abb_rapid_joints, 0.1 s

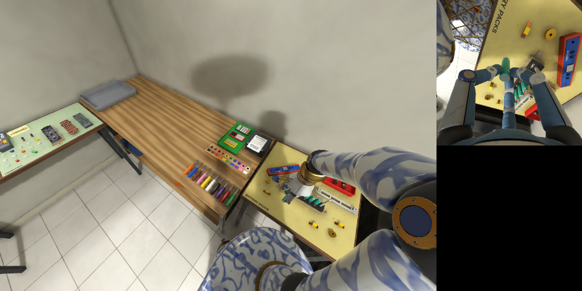R joints -36 8 -20 132 4 39 16, 365 91 898, 1 0 -100, 100 -5 1, 11, tips 0 -23 147, 8 4 147, -8 4 147. Torso joints 486. Base. Camera 1 196 1505, 51 38 -77, 59 -81 0
MoveAbsJ [-36.1,8.2,-20.5,132.5,4.1,39.4,15.7], vmax, fine, tool0;
g_MoveTo 10.8;
Set_thumb [0.0,-22.9,146.7];
Set_index [7.7,3.9,146.8];
Set_middle [-7.6,4.1,146.5];
Set_torso [485.7];
Set_base [0.0,0.0,0.0];

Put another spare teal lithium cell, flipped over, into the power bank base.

MoveAbsJ [-33.1,8.2,-21.7,127.4,3.6,44.9,10.5], vmax, fine, tool0;
g_MoveTo 0.0;
Set_thumb [0.0,-10.2,141.2];
Set_index [1.8,-4.9,141.8];
Set_middle [-1.9,-3.8,141.7];
Set_base [-0.1,0.0,0.0];
